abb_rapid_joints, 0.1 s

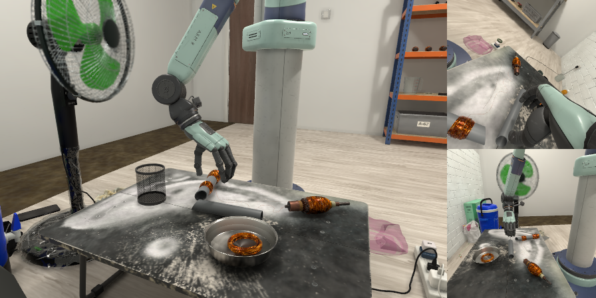R joints 44 102 -28 60 -98 -64 19, 316 -360 366, -3 -1 -100, 63 78 -2, 62, tips 15 8 124, 21 85 125, 4 85 125, -13 86 122, -27 88 109. Camera 989 -577 622, -91 33 -26, 34 94 1
MoveAbsJ [44.4,102.3,-28.3,60.4,-98.0,-64.4,19.1], vmax, fine, tool0;
g_MoveTo 62.3;
Set_thumb [15.1,7.9,124.3];
Set_index [21.2,85.3,125.2];
Set_middle [4.3,85.1,125.4];
Set_ring [-12.7,85.6,121.8];
Set_little [-27.5,88.3,109.3];

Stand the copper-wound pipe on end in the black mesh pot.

MoveAbsJ [46.8,106.3,-33.1,56.4,-105.0,-71.6,23.5], vmax, fine, tool0;
g_MoveTo 62.1;
Set_thumb [15.3,8.7,124.2];
Set_index [21.1,85.5,125.2];
Set_middle [4.4,85.2,125.4];
Set_ring [-12.6,85.7,121.8];
